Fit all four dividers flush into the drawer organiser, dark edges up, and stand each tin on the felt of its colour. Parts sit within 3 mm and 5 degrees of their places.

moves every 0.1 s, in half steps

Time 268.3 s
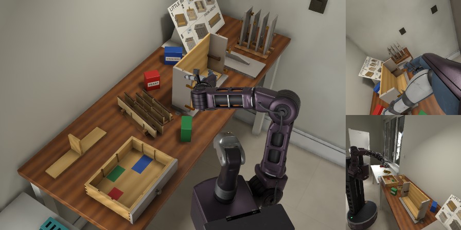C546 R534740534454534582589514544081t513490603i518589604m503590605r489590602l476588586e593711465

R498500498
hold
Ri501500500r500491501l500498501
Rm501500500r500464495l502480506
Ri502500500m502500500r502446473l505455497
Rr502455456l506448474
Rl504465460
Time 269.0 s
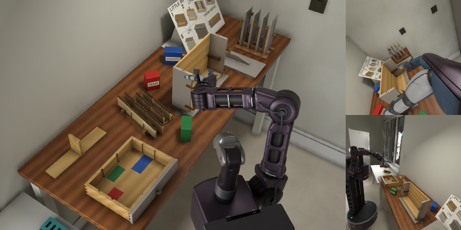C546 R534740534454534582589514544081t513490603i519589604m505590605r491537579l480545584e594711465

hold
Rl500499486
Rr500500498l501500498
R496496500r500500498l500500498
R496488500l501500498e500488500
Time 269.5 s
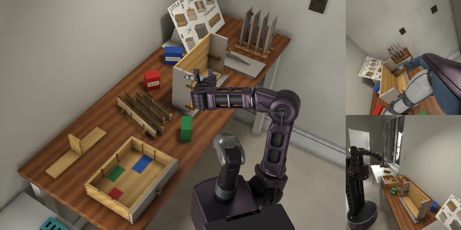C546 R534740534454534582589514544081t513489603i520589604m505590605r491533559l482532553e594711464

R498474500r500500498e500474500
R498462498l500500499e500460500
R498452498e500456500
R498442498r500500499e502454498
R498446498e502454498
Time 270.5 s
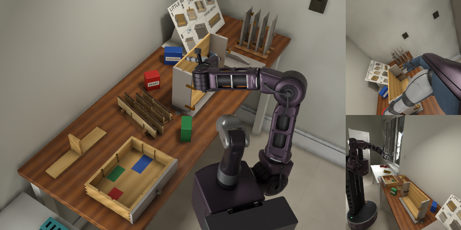C546 R534718534454534582589514544081t513489603i520589604m505590605r491534556l482532550e594691464

R498456498e500456500
R498458498e500456500
R498456500e500456500
R498458500e500456500
R498458498e500456500
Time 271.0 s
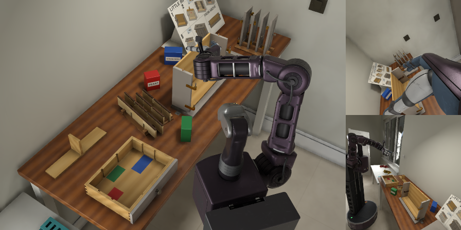C546 R534708534454534582589514544081t513489603i520589604m505590605r491534556l482532550e594680464

R496456498e500456500
R496454498e500456500
R498460498e500456502
R498468498e500454502
R498480500e498468502
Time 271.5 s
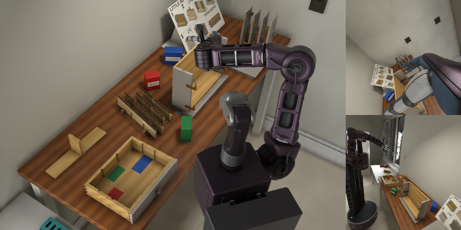C546 R535697534454534582589514543081t513489603i520589604m505590605r491534556l482532550e594669464

R496490500
hold
hold
hold
hold
B500500504
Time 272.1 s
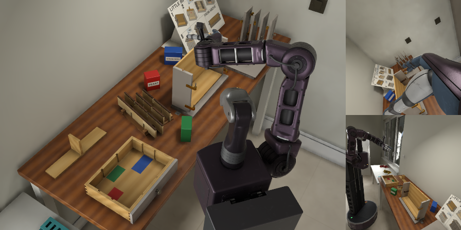C546 R534696534454534582589514544081t513489603i520589604m505590605r491534556l482532550e593667464

B500500512
B501500524
B501499537
B502499547
B502499557
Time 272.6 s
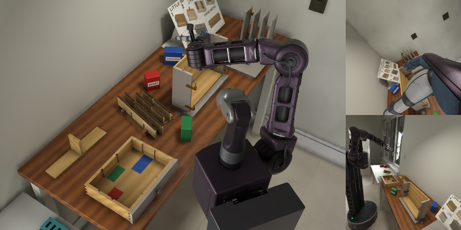C546 R522696532446534577584514552081t513489603i520589604m505590605r491534556l482532550e588667469

B502499564
B502499572
B503499577
B503499581
B503498583
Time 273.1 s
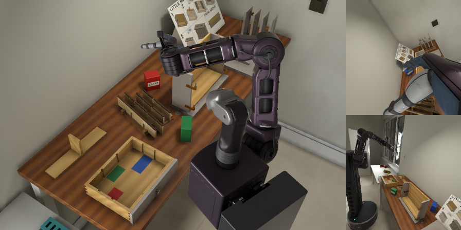C546 R495696523430534563570514570081t513489603i520589604m505590605r491534556l482532550e571667477

B502498580
B503499579
B503499576
B502499570
B502499562
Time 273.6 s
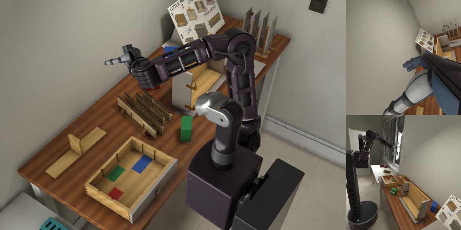C546 R463696501414534538545514588081t513489603i520589604m505590605r491534556l482532550e552667480

B502499554
B502499544
B501499534
B500500522
hold
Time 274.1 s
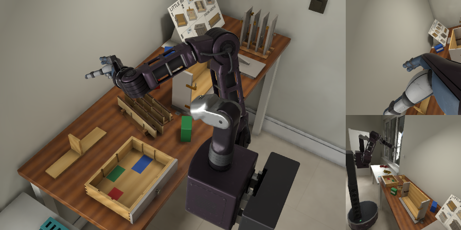C546 R451696488410534526532514594081t513489603i520589604m505590605r491534556l482532550e542667480

hold
hold
hold
hold
hold
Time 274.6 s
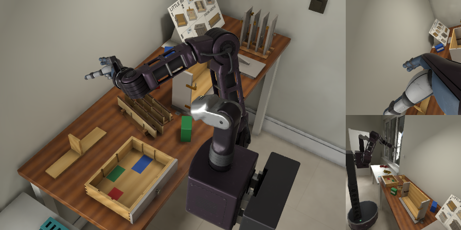C546 R451696487409534525531514594081t513489603i520589604m505590605r491534556l482532550e542667480

hold
E499501
E494515
E485537
E477557
E476558
